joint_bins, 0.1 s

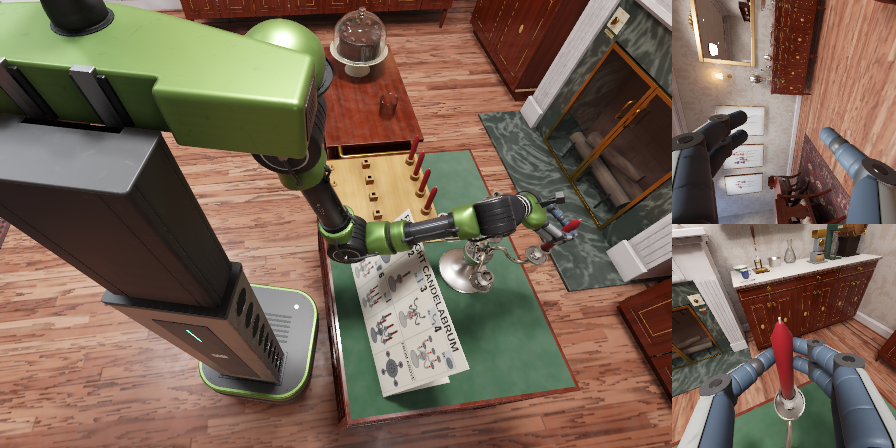R joints 88 12 111 38 -60 72, 149 -858 1124, -9 -92 -39, -100 10 1, 13, tips 0 -16 145, 12 14 146, -12 15 147. L joints 14 -19 140 0 -81 0, 501 325 1083, 95 24 -18, -17 -4 -98, 80, tips 0 49 146, 12 -48 147, -12 -48 147. Torso joints 674. Base. Camera -347 -345 1817, 53 5 -85, 12 -99 2

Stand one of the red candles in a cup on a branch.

128 127 127 129 130 126 0 128 128 128 128 128 128 128 128 128 128 128 128 128 128 128 162 128 128 128 128 128 128 128 128 128 128 128 128 128
